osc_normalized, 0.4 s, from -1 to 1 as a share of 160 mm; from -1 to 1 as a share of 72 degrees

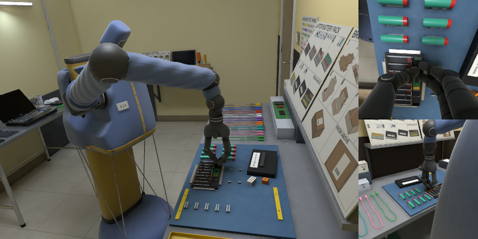R 705 -10 856, 1 -4 -100, 92 40 0, 0, tips 0 -9 177, 15 10 178, -15 10 178. Base. Camera 1243 -868 1454, -61 71 -36, 78 62 -10

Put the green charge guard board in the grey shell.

[0.001, -0.003, -0.013, 0.016, 0.006, 0.000, 1.00, 0.000, 0.000, 0.000, 0.000, 0.000, 0.000, 0.000, 0.000, 0.000, 0.000, 0.000, 0.000]
